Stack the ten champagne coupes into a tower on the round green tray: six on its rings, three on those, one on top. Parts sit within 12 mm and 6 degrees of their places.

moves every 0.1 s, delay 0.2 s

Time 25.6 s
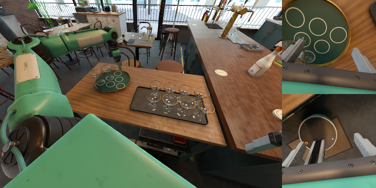C548 R586573257501600500584499446110e652536191 L460599410499600501547501412110e391540342

L548500471e537489520
L548500471
L549499471
L549500472
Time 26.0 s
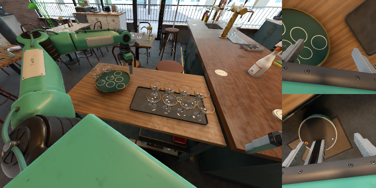C548 R586573257501600500584499446110e652536191 L480599399500600501547501412110e400536347

L549502472e546494519
L549503471e548492517
L548504471e549495516
L545505473e548498514
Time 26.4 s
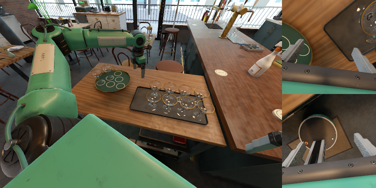C548 R586573257501600500584499446110e652536191 L501600388500600500547501412110e414532352

L541507476e545500512
L534508480
L527510483
L518512488
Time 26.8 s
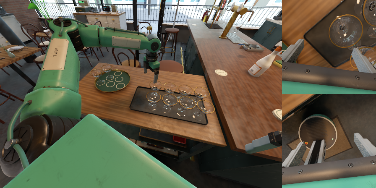C548 R586573257501600500584499446110e652536191 L519602378500600500547501412110e429529356

L510512493
L503509497
L501506498
L500503498
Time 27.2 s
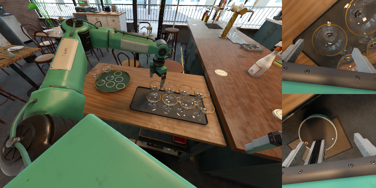C548 R586573257501600500584499446110e651536191 L525607374500600500547500412110e434531357

hold
hold
hold
L500510498
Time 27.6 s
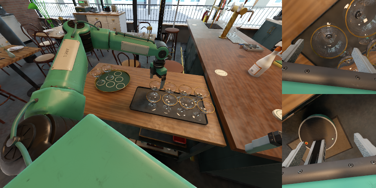C548 R586573257501600500584499446110e652536191 L526608374500600500547500412110e434532357

L501520498
L501522499e514513505
L501517499
L500510498
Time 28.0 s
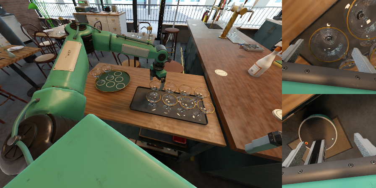C548 R586573257501600500584499446110e652536191 L526614374500600500547500412110e435534358

L500505498
hold
hold
L500500498500500500474
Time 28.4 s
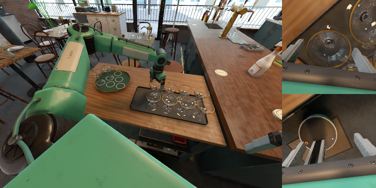C548 R586573257501600500584499446110e652536191 L526617374500600500547500412110e435535358

hold
hold
hold
L500498498
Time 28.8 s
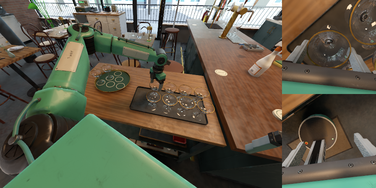C548 R586573257501600500584499446110e652536191 L526617374500600500547500412088e435535358

L498489498500501500500
L495477499500503500500
L486467503500508500500
L475464506500513501500e484495496
L462469511500515500500e474498494
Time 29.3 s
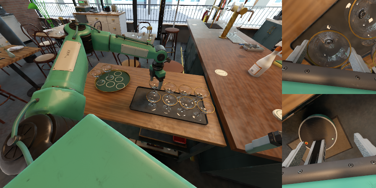C548 R586573257501600500584499446110e651536191 L523609375500600500542500409088e431533357

L453477514500515500500e467502492
L447486516501515500500e467509492
L446492516501516501500e467512491
L446498516500515501500e470515491
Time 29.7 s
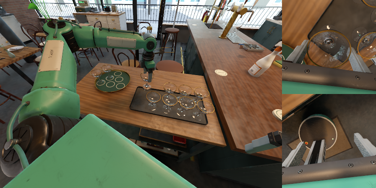C548 R586573257501600500584499446110e652536191 L505599381501600500521500402088e413532352

L446501516500515501500e472515490
L446504516501515500500e474515489
L446506516501515500500e477514489
L446507516500515501500
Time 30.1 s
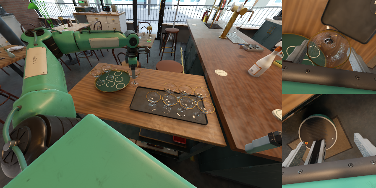C548 R586573257501600500584499446110e652536191 L482599388500600500499500400088e396538344

L447507516500515501500
L447508517500515500500
L447509516501516500500
L449510515501516501500
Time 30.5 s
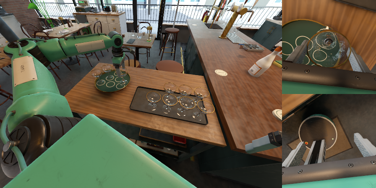C548 R586573257501600500584499446110e652536191 L459603396501600500477500403088e383546336

L455510513500515501500
L463509511500515500500
L470510508501515500500e504499504
L478510505501514500500
